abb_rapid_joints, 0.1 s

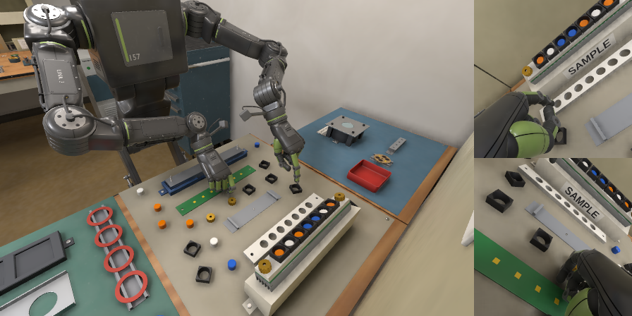R joints 60 16 -99 97 -160 78 -86, 447 13 -4, 0 0 -100, 100 2 0, 28, tips 16 17 107, 16 77 107, 6 43 74, -10 40 66, -22 39 60. L joints 64 38 -79 94 37 -65 62, 569 162 84, 0 0 -100, -100 1 0, 0, tips 33 -78 95, 29 -110 121, 5 -40 64, -10 -38 59, -22 -37 54. Torso joints 467. Base. Camera 870 -289 520, -60 52 -61, 65 76 1
T_ROB_R: MoveAbsJ [59.7,15.7,-98.8,96.6,-159.6,78.1,-86.1], vmax, fine, tool0;
T_ROB_R: g_MoveTo 28.0;
T_ROB_R: Set_thumb [16.4,17.1,106.5];
T_ROB_R: Set_index [16.4,76.8,107.1];
T_ROB_R: Set_middle [6.0,43.4,74.4];
T_ROB_R: Set_ring [-9.7,40.0,66.0];
T_ROB_R: Set_little [-21.6,39.2,59.6];
T_ROB_L: MoveAbsJ [64.0,38.4,-79.5,93.5,36.9,-65.2,62.2], vmax, fine, tool0;
T_ROB_L: g_MoveTo 0.0;
T_ROB_L: Set_thumb [32.5,-78.0,94.6];
T_ROB_L: Set_index [28.5,-110.0,121.2];
T_ROB_L: Set_middle [5.2,-40.4,63.9];
T_ROB_L: Set_ring [-10.0,-37.9,58.5];
T_ROB_L: Set_little [-22.2,-37.0,54.2];
Set_torso [467.3];
Set_base [0.0,0.0,0.0];

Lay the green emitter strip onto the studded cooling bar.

T_ROB_R: MoveAbsJ [59.6,15.6,-98.8,96.4,-159.5,77.8,-86.2], vmax, fine, tool0;
T_ROB_R: g_MoveTo 11.0;
T_ROB_R: Set_thumb [17.5,29.0,106.5];
T_ROB_R: Set_index [17.4,64.9,108.1];
T_ROB_R: Set_middle [6.0,43.4,74.5];
T_ROB_R: Set_ring [-9.8,40.1,65.4];
T_ROB_R: Set_little [-20.5,39.3,59.3];
T_ROB_L: MoveAbsJ [64.0,38.4,-79.5,93.4,37.0,-65.2,62.1], vmax, fine, tool0;
T_ROB_L: Set_thumb [32.7,-78.5,94.6];
T_ROB_L: Set_index [28.6,-110.0,121.1];
T_ROB_L: Set_middle [5.1,-39.7,63.7];
T_ROB_L: Set_ring [-10.1,-38.0,58.4];
T_ROB_L: Set_little [-22.0,-37.1,54.1];
Set_base [0.1,0.1,0.0];
